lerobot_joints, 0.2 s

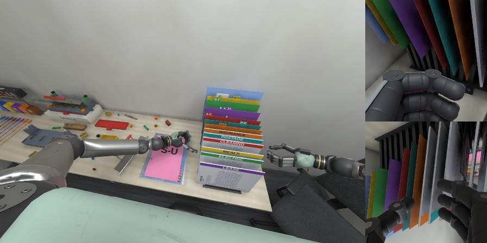R joints 11 82 -40 89 -27 48 -51, 487 -389 217, 37 81 -45, -91 42 1, 32, tips 0 -26 145, 23 24 146, 0 24 147, -23 24 147. L joints 45 46 -94 95 13 3 127, 557 31 134, 54 -78 -33, -84 -46 -28, 54, tips 0 94 133, 23 22 98, 0 22 98, -23 22 98. Torso joints 854. Base. Head 10 50. Camera 130 12 797, 63 11 -77, 17 -98 0
{"right_j1.pos": 11.3, "right_j2.pos": 81.6, "right_j3.pos": -39.8, "right_j4.pos": 88.8, "right_j5.pos": -27.2, "right_j6.pos": 47.8, "right_j7.pos": -51.0, "right_grip.pos": 25, "right_thumb_x.pos": 0.0, "right_thumb_y.pos": -25.7, "right_thumb_z.pos": 145.0, "right_index_x.pos": 23.0, "right_index_y.pos": 23.7, "right_index_z.pos": 146.4, "right_middle_x.pos": 0.0, "right_middle_y.pos": 23.7, "right_middle_z.pos": 146.7, "right_ring_x.pos": -23.0, "right_ring_y.pos": 23.7, "right_ring_z.pos": 146.6, "left_j1.pos": 44.6, "left_j2.pos": 45.7, "left_j3.pos": -93.9, "left_j4.pos": 94.9, "left_j5.pos": 12.8, "left_j6.pos": 2.8, "left_j7.pos": 126.6, "left_grip.pos": 43, "left_thumb_x.pos": 0.0, "left_thumb_y.pos": 93.8, "left_thumb_z.pos": 133.4, "left_index_x.pos": 23.0, "left_index_y.pos": 21.6, "left_index_z.pos": 97.6, "left_middle_x.pos": 0.0, "left_middle_y.pos": 21.7, "left_middle_z.pos": 97.8, "left_ring_x.pos": -23.0, "left_ring_y.pos": 21.7, "left_ring_z.pos": 97.8, "t1.pos": 854.4, "forward.pos": 0.0, "left.pos": 0.0, "turn_left.pos": 0.0, "pan.pos": 10.1, "tilt.pos": 50.0}

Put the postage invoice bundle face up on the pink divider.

{"right_j1.pos": 11.1, "right_j2.pos": 81.6, "right_j3.pos": -39.7, "right_j4.pos": 89.2, "right_j5.pos": -26.9, "right_j6.pos": 47.5, "right_j7.pos": -50.8, "right_grip.pos": 25, "right_thumb_x.pos": 0.0, "right_thumb_y.pos": -25.4, "right_thumb_z.pos": 144.9, "right_index_x.pos": 23.0, "right_index_y.pos": 23.2, "right_index_z.pos": 146.5, "right_middle_x.pos": 0.0, "right_middle_y.pos": 23.9, "right_middle_z.pos": 146.1, "right_ring_x.pos": -23.0, "right_ring_y.pos": 23.8, "right_ring_z.pos": 145.9, "left_j1.pos": 44.5, "left_j2.pos": 45.9, "left_j3.pos": -93.9, "left_j4.pos": 94.7, "left_j5.pos": 12.8, "left_j6.pos": 3.2, "left_j7.pos": 126.6, "left_grip.pos": 43, "left_thumb_x.pos": 0.0, "left_thumb_y.pos": 93.5, "left_thumb_z.pos": 133.7, "left_index_x.pos": 23.0, "left_index_y.pos": 21.6, "left_index_z.pos": 98.1, "left_middle_x.pos": 0.0, "left_middle_y.pos": 21.7, "left_middle_z.pos": 98.3, "left_ring_x.pos": -23.0, "left_ring_y.pos": 21.7, "left_ring_z.pos": 98.3, "t1.pos": 854.4, "forward.pos": 0.0, "left.pos": 0.0, "turn_left.pos": 0.0, "pan.pos": 10.1, "tilt.pos": 50.0}
